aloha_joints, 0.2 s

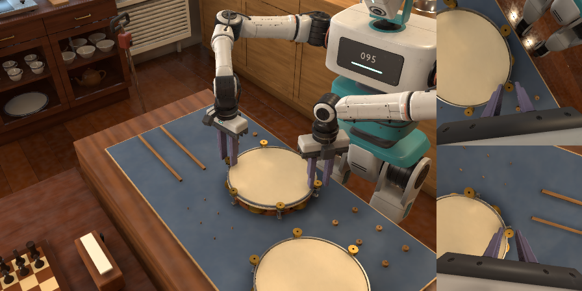R joints 101 40 -107 89 -81 80 -132, 512 -219 74, 0 0 -100, -1 -100 0, 34. L joints 109 19 -113 103 -75 70 134, 413 49 76, 0 0 -100, -83 56 0, 34. Torso joints 385. Base. Camera 1224 536 953, -52 -58 -62, -72 69 -5
[1.908, 0.329, -1.975, 1.802, -1.310, 1.224, 2.336, 0.26, 1.764, 0.693, -1.872, 1.556, -1.415, 1.395, -2.306, 0.27, 0.385, 0.000, 0.000, 0.000]

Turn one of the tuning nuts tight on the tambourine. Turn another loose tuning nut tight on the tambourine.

[1.934, 0.318, -2.005, 1.804, -1.288, 1.197, 2.756, 0.15, 1.743, 0.696, -1.841, 1.553, -1.431, 1.414, -2.737, 0.15, 0.385, 0.000, 0.000, 0.000]
